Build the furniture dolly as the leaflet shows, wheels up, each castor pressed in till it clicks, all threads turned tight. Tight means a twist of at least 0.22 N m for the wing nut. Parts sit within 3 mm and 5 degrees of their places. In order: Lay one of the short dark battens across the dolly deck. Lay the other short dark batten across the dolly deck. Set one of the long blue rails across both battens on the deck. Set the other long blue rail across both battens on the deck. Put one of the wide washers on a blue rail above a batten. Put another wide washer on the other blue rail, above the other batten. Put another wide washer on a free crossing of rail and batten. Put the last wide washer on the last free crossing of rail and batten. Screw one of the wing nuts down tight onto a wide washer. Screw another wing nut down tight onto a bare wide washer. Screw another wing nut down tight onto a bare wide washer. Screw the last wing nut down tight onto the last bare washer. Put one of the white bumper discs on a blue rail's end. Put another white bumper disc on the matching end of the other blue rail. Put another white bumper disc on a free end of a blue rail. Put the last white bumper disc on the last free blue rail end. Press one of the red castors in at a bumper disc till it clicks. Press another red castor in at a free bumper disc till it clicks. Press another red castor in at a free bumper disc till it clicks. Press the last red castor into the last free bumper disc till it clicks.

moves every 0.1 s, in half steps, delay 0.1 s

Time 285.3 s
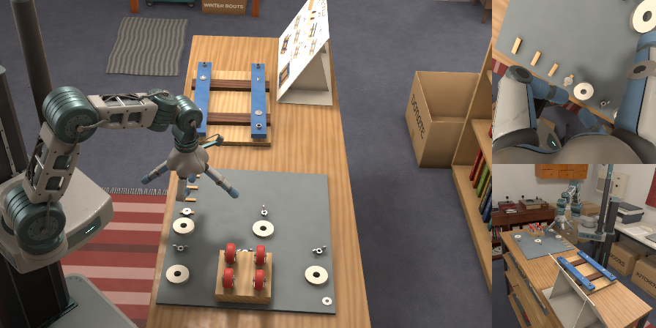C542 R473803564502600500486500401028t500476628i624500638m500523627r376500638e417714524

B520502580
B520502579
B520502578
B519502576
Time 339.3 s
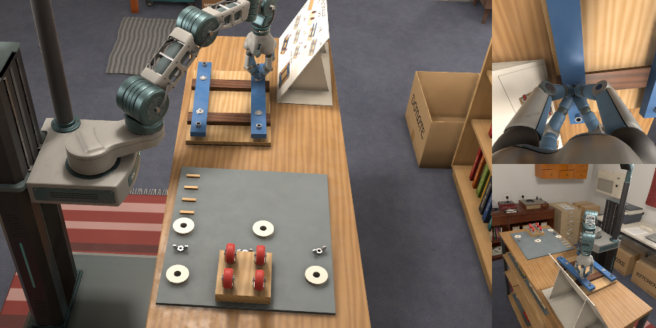C542 R521809711500600499454500589008t500487657i513500657m500514657r485500657e473737658

R499506502500602500500
R499504502501594498500
R499504502500582500500
R501506503500560500500
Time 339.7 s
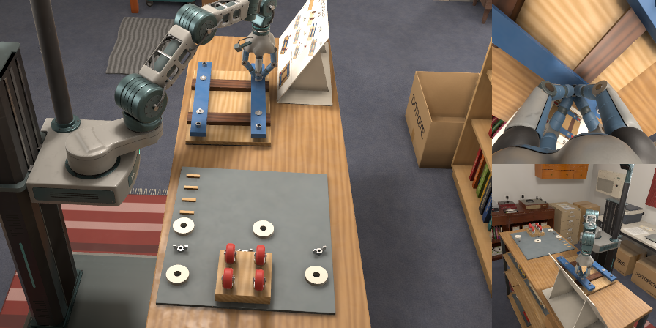C542 R520809711500600499523501597008t500487657i513500657m500514657r485500657e472735659

R501506503500538500500t500504498i496500498m499497499
R501504503500518500500
hold
hold
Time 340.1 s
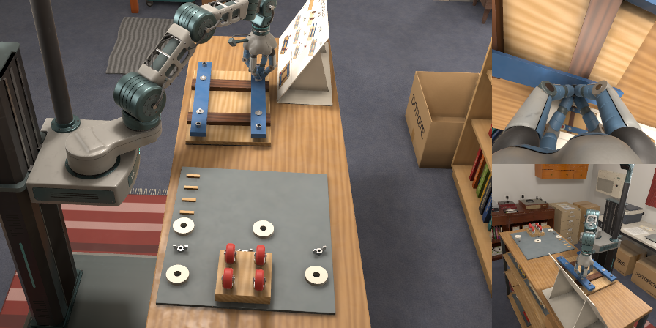C542 R520809711499600499547501588007t500488657i513500657m500514657r485500657e471735660

Rt500503498i497500498m499498499r504500498
R501502503t500501500i499500500m500499500r501500500
Rt500499500i501500500m500501500r499500500
Rt500497500i503500500m500503500r497500500
Rt500495500i505500500m500506500r495500500
R500502500t500483500i516500500m500517500r484500500
Ri517500500m500513500r488500500
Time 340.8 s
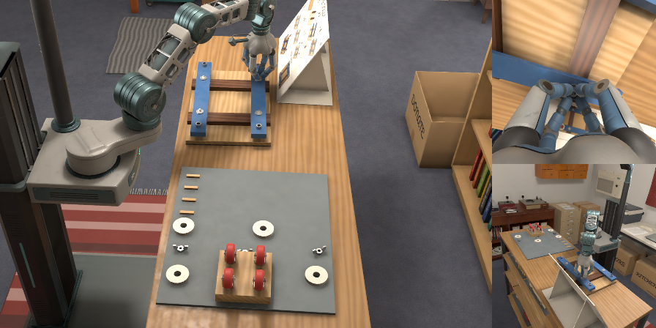C542 R520809711499600499546501589022t500480658i520500657m500521657r479500658e471735660

Rt500490500i511500500
Rt500498500i503500500
hold
hold
R498502499t500491500i508500500m500509500r491500500
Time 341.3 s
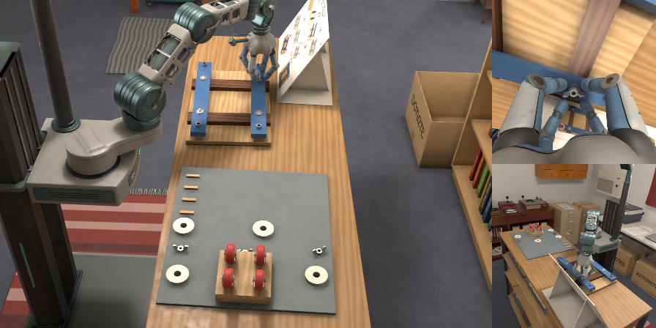C542 R520809711500600499546501589040t500470657i530500657m500530657r471500658e471735660

R496502500501500498500
R492500502
R491500504
R488500507
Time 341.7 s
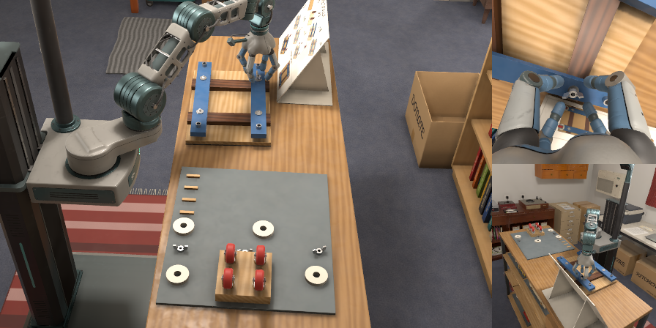C542 R519809711500600500546500589058t500462657i538500657m500538657r462500658e470734659

R488502507i501500500
R491500504
R491502499
R475502487500494500500
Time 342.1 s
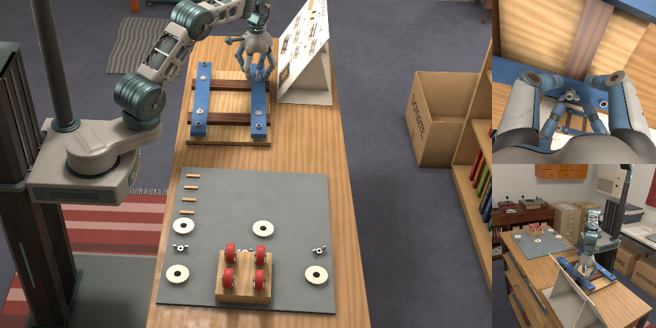C542 R517809712500600500546500589058t500461657i538500657m500538657r462500658e469733659

R456502476500488500500
R449500484500484500500
R450502504499484502500
R467504529499484502500r503500499
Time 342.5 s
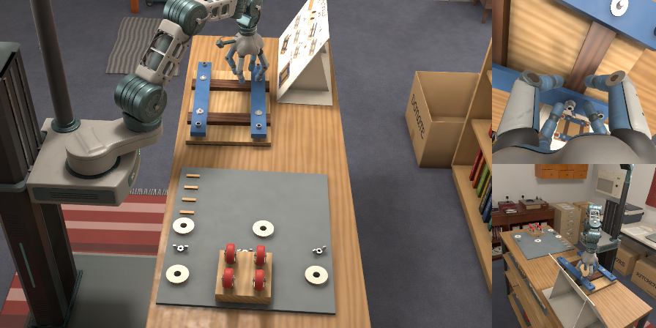C542 R508809710500600500537500593058t500461657i538500657m500538657r458500658e464726656

R486504544500484500500r504500499
R513502544502484501500r505500499
R534502536502484501500r505500499
R548504514500484500500
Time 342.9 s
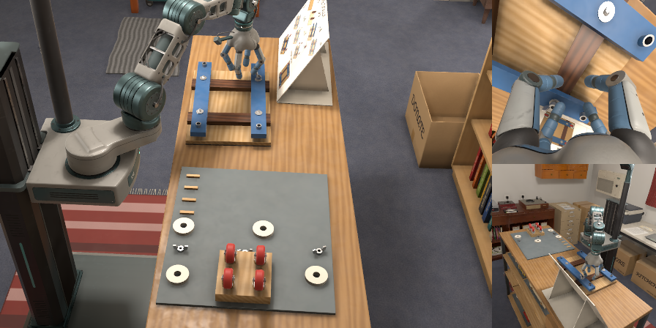C542 R509809718500600500526500597058t500461657i539500657m500538657r465500657e465732662

R549504491500486500500
R539504465500486500500r497500501
R521504449501484498500r495500501
R493502444501484498500r493500502
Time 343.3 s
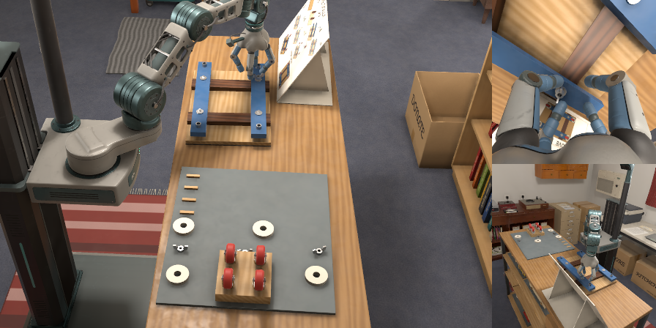C542 R516809713500600500514500599058t500461657i539500657m500538657r467500656e469733659

R472502444500486500500r493500502
R455502462499486502500r495500501
R451502488499484502500r499500500
R459502516500484500500r502500499
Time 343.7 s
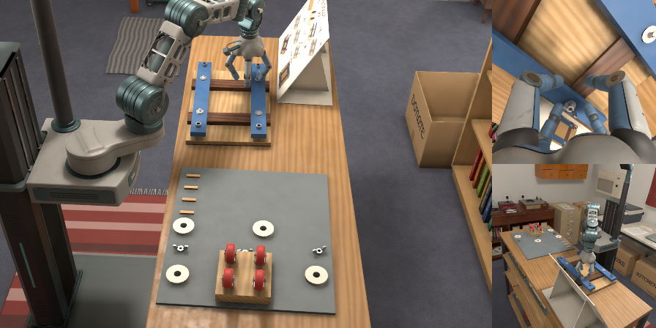C542 R509809705500600500503500600058t500461657i539500657m500538657r456500659e465725652

R473502535500484500500r505500499
R497502546500484500500r507500499
R516502548500484500500r508500498
R536504537500484500500r506500499
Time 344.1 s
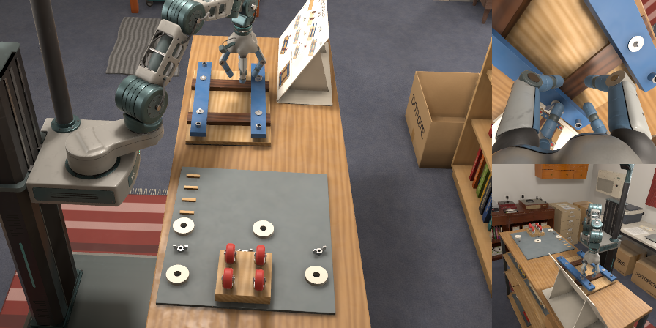C542 R507809713500600500492500600058t500461657i539500657m500538657r463500657e465728657

R547504511500484500500
R549504479502484501500
R537502457502484501500r495500501
R515502443500486500500r494500502
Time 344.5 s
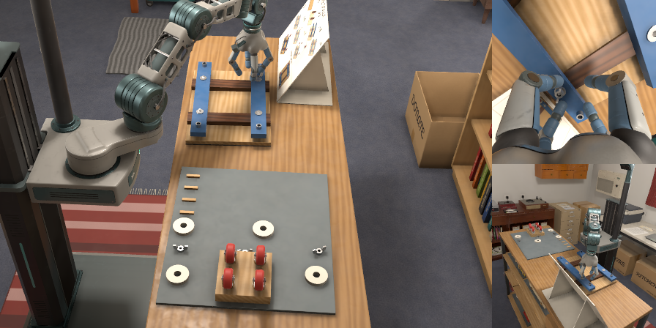C542 R515809711500600500479500598058t500461657i539500657m500538657r467500656e469732657

R494502439500486500500r493500502
R474502448500486500500r496500501
R458502469500486500500
R454502501500484500500
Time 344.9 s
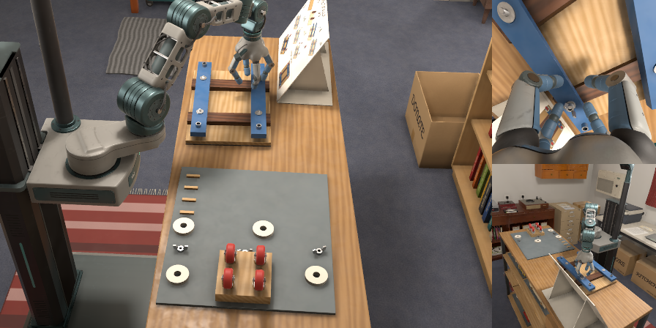C542 R511809701500600501469500595058t500461657i539500657m500538657r457500658e466724649

R462502526500484500500r504500499
R482504543499484502500r505500499
R502502549499484502500r506500499
R524504544500484500500
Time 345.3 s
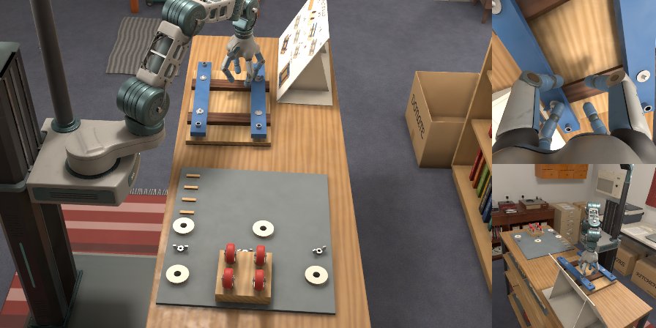C542 R507809708500600500458500591058t500461657i539500657m500538657r464500657e465726653

R542504527500484500500
R550504496500484500500
R549504472501484498500r496500501
R532504449501486498500r495500501
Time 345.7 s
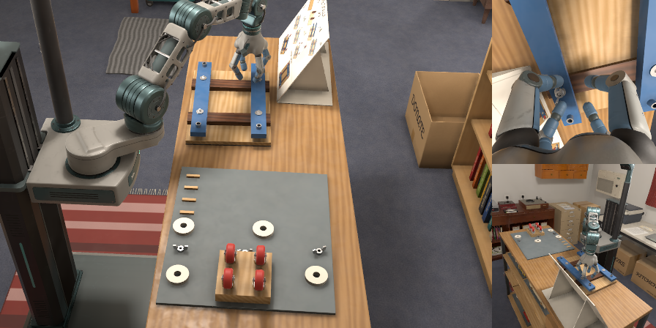C542 R515810710500600500447500585058t500461657i539500657m500538657r466500657e470732656

R514502440500486500500r494500501
R491502444500486500500r496500501
R470502457500486500500
R458502485500484500500r502500499
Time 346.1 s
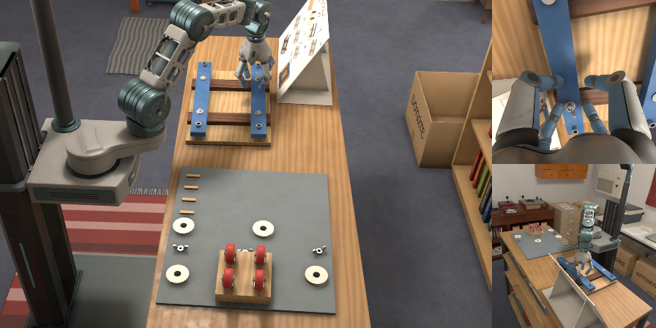C542 R515810699500600500438500579058t500461657i539500657m500538657r456500659e469726647

R457502511499484502500r505500499
R469502534499484502500r506500499
R483502549500484500500r506500499
R505502551500482500500r504500499
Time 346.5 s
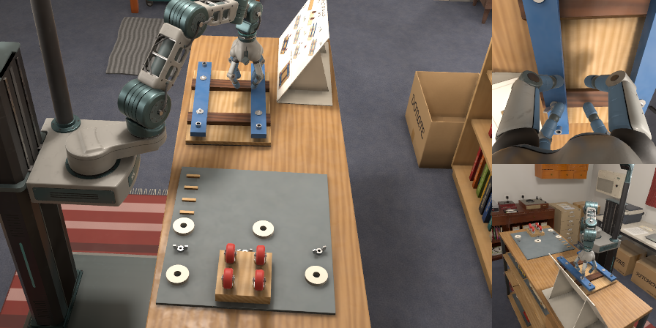C542 R509810704500600500430500571058t500461657i539500657m500538657r464500657e466725649

R529504540500484500500
R546504513500484500500r497500501
R550504492500486500500r495500501
R545510500500492500500r494500502
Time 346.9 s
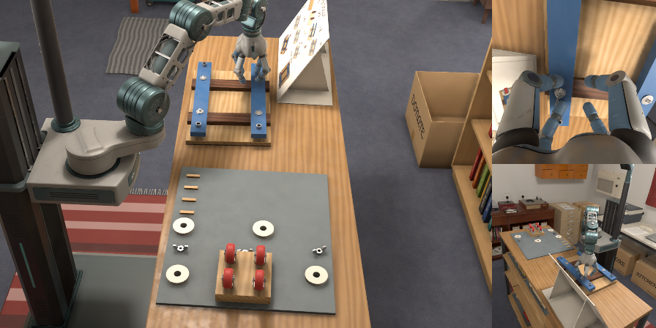C542 R516810708500600500421500562058t500461657i539500657m500538657r466500656e470732654

R534514517r493500502
R517512518r495500501
R505506508501500498500r499500500
hold
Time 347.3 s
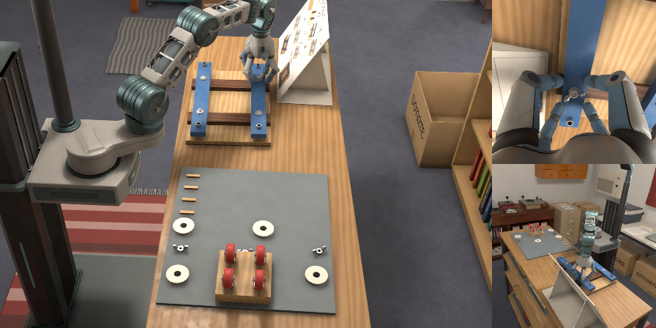C542 R521812711500600500421500561058t500461657i539500657m500538657r460500658e473737658

hold
Rr501500500
hold
hold
hold
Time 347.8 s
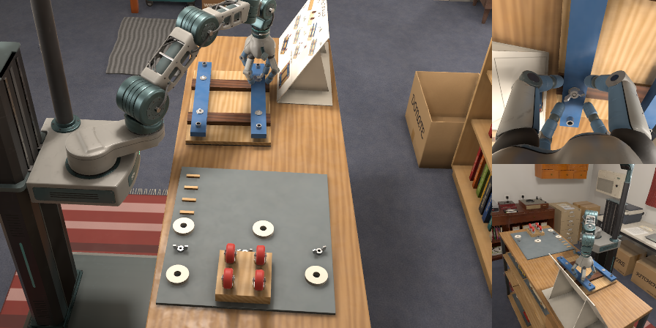C542 R521812711500600500421500561058t500461657i539500657m500538657r461500658e473737657

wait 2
R501502498500490500500t500505500i495500500m500496500r505500500
R500502500500478500500
R498502499500462500500t500505500i495500500m500496500r505500500
R498502499500452500500t500505500i495500500m500496500r505500500
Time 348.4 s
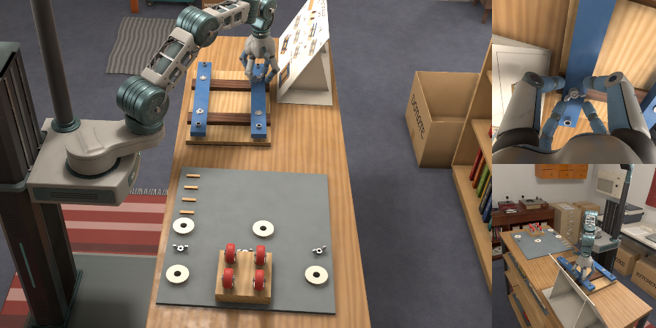C542 R521812711500600500412500548050t500466657i534500657m500535657r466500658e473737657

R501502498502458501500t500505500i495500500m500496500r505500500
R501502498502470501500t500505500i495500500m500496500r505500500
R500502500500484500500t500505500i495500500m500496500r505500500
R497502501500498500500t500505500i495500500m500496500r505500500
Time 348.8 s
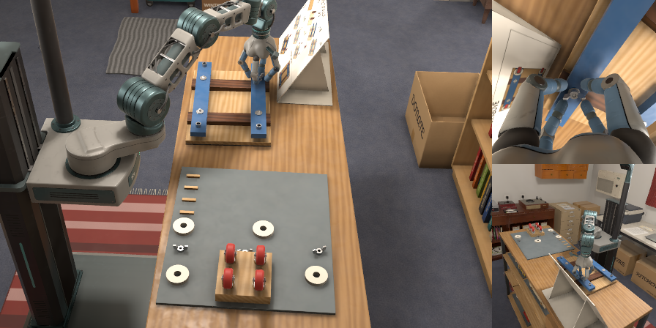C542 R521812710500600500403500526039t500472658i528500657m500530657r471500658e474737656

R500502500500512500500t500505500i495500500m500496500r505500500
R501500498500526500500t500505500i495500500m500496500r505500500
R500502500500548500500t500505500i495500500m500496500r505500500
R497502501500570500500t500505500i495500500m500496500r505500500
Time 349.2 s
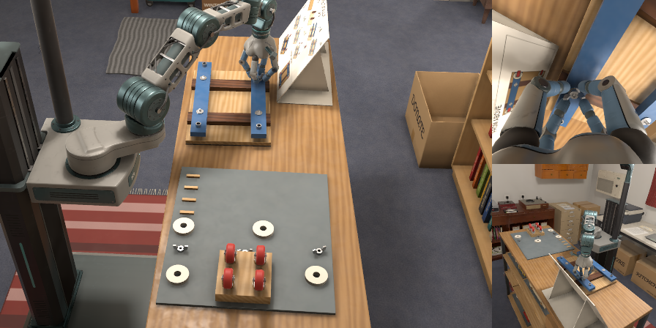C542 R521812711500600500410500544028t500479658i523500657m500526657r477500658e474737657

R500502500500588500500t500505500i495500500m500496500r505500500
R501502498500598500500t500505500i500500499m500496501r501500500
R501502498499602502500t500505500i500500499m500496500
R498502499499602502500t500505500m500495500
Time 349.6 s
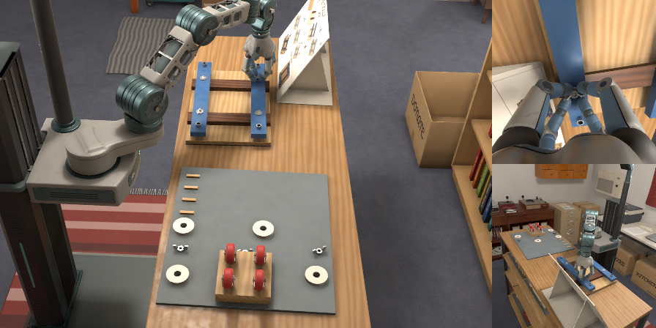C542 R521812711500600500459499591018t500484658i522500658m500521658r479500658e473736658

R498502499498602499500t500500499m500495500
R498502499498604499500m500495500
R500502500500604500500t500500499m500495500
R501502498500604500500m500495500
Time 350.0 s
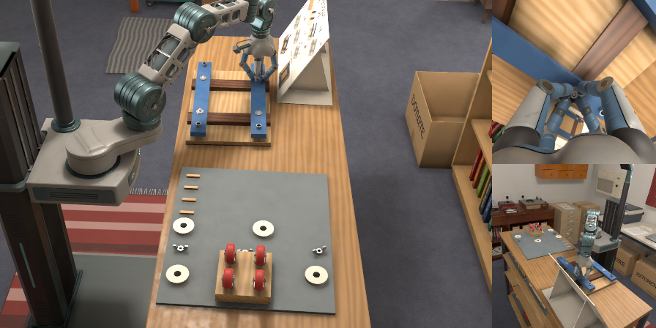C542 R521812711500600500533500594013t500484657i522500658m500516658r478500658e471735660

R501502498500604500500t500503499i495500498m500496498r506500497
R501502498500604500500t500507496i489500495m500491494r513500494
R501502498500604500500t500510495i483500492m500485491r519500491
R500502500500604500500
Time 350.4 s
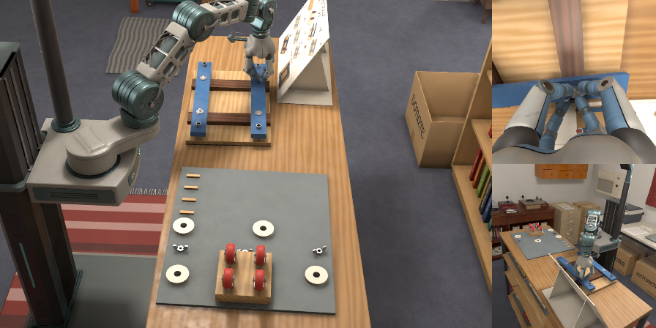C542 R521812711500600500589500546010t500486656i522500657m500515657r478500658e470734661

R500502500500604500500t500508496
R500502500500604500500
R501502498500598500500
R501502498500588500500t500507497
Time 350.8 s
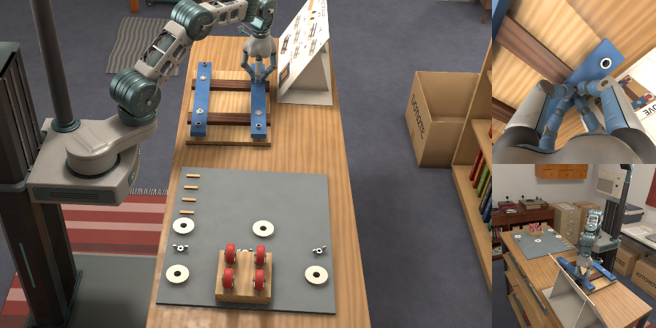C542 R520812711499600500597501476009t500487656i522500658m500515657r478500658e469734662

R501502498500564500500
R504502498500542500500t500504498
R506504494500524500500t500501500
Rt500499500r522501489
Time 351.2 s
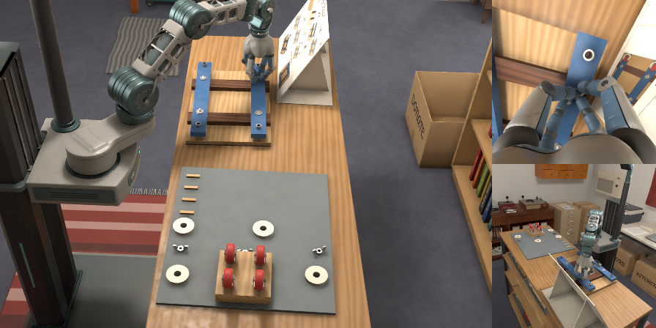C542 R520811711499600500585500448009t500491654i523500658m500519658r475500660e468734663

Ri482501491r522501489
Ri482502491m500481490r522502489
Ri481502491r523502489
Ri480502491r523502489
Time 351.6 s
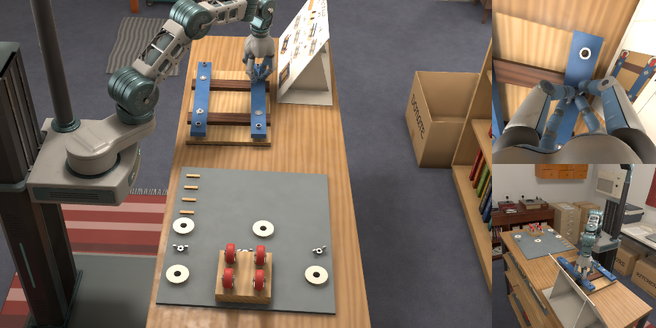C542 R520811711500600500584500446008t500489655i525500658m500516657r474500660e468734663

Ri480503491m500485492r523503489
R502504497t500502500i482503492m500487494r523503489
Rt500506497i482500491r521500490
Rt500506497i482500491
Rt500500499i488500494m500499499r515500493
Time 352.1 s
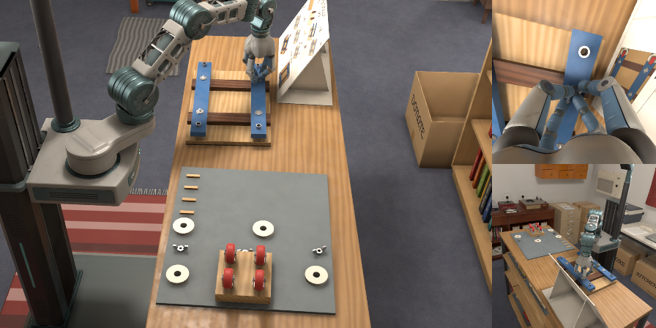C542 R520811711500600500583500445001t500490655i524500659m500510654r475500659e468734663

Rt500487503i498500497m500511502r504500496
Rt500480504i505500499m500520504r496500498
R501504498t500478504i505500499m500522504r495500498
R501502498t500488501i504500499m500518503r495500499
